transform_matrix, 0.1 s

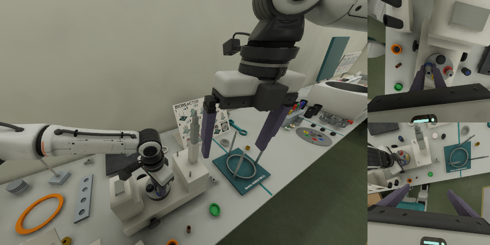R 335 -162 1160, 0 0 -100, 0 -100 0, 128. L 409 40 877, 0 0 -100, 78 63 0, 24. Base. Head -9 35. Camera 157 -14 1373, 81 -13 -58, -16 -99 0
right matrix: 1.000 0.000 0.000 0.335 0.000 -1.000 0.001 -0.162 0.000 -0.001 -1.000 1.160; gripper: 0.128
left matrix: -0.631 0.776 -0.001 0.409 0.776 0.631 -0.001 0.040 0.000 -0.002 -1.000 0.877; gripper: 0.024
base: 0.000 0.000 0.000
head: -0.160 0.616

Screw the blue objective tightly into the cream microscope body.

right matrix: 1.000 0.000 0.000 0.336 0.000 -1.000 0.000 -0.162 0.000 0.000 -1.000 1.160
left matrix: -0.635 0.773 -0.001 0.410 0.773 0.635 -0.002 0.040 0.000 -0.002 -1.000 0.877; gripper: 0.039
